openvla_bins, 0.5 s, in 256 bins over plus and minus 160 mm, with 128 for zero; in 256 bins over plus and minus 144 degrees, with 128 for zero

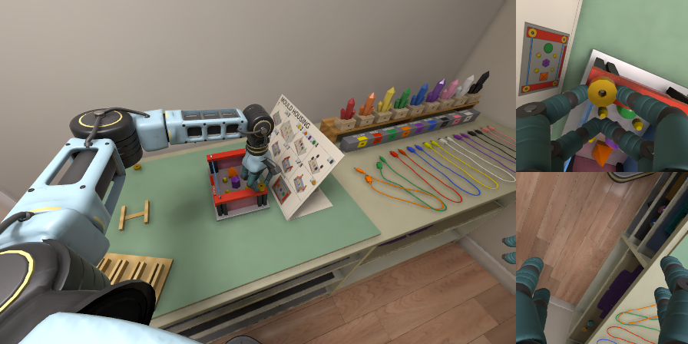R 473 158 306, 0 71 71, -76 -46 46, 112, tips 19 -66 131, 19 66 131, -19 66 131, -19 -66 131. L -1 33 654, 0 71 71, -78 44 -44, 21, tips 18 19 130, 19 -19 131, -19 -6 127, -19 4 126. Base. Head 27 45. Camera 602, 0 -71 -71

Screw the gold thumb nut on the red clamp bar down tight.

128 128 128 128 128 128 255 128 128 128 128 128 128 128 128 128 128 128 128 128 128 128 128 129 129 36 128 149 137 130 97 146 128 108 141 128 147 140 128 128 128 128 128
